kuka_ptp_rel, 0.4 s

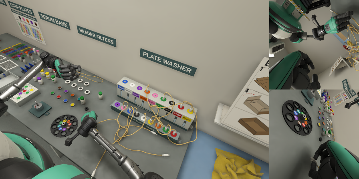R joints 43 28 -81 112 16 -59 12, 368 67 25, 34 -13 -93, 36 93 1, 1, tips 18 35 107, 18 58 108, 6 45 63, -10 42 56, -22 42 51. L joints 20 36 -1 87 131 -93 -168, 463 189 277, 54 -84 10, 84 54 0, 6, tips 17 -32 106, 18 -62 108, 6 -44 74, -10 -40 66, -21 -39 59. Torso joints 353. Base. Camera 77 -306 754, 63 32 -70, 51 -86 7

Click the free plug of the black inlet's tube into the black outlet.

R: PTP_REL {A1 1.32, A2 10.20, A3 -5.93, A4 9.35, A5 9.31, A6 9.70, A7 -14.46}
R: GRIP(0.0)
L: PTP_REL {A1 0.04, A2 0.00, A3 -0.01, A4 -0.09, A5 0.01, A6 -0.05, A7 -0.03}
